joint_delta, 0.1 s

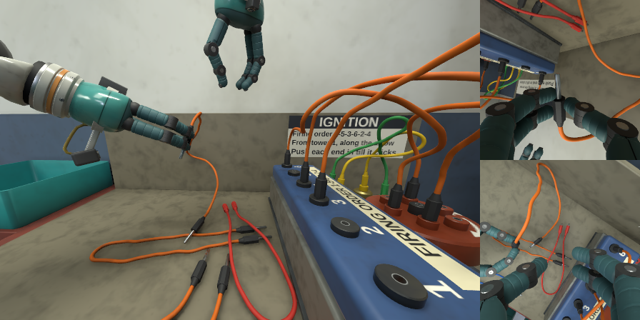R joints 121 42 -78 75 -76 87 -58, 549 -20 1151, 22 11 -97, 48 -88 1, 28, tips 0 -23 145, 12 22 147, -12 22 147. L joints 49 60 -29 120 72 -43 -80, 513 81 1037, 51 -75 -43, 79 60 -11, 9, tips 0 13 145, 12 -12 146, -12 -14 146. Torso joints 469. Base. Head -4 13. Camera 201 -7 1070, 97 -7 -23, -7 -100 0

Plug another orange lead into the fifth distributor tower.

R486520510598449434455499t500500500i500500500m500500500 L484459468496414609360491t500492497i500508497m500506498 B500500500
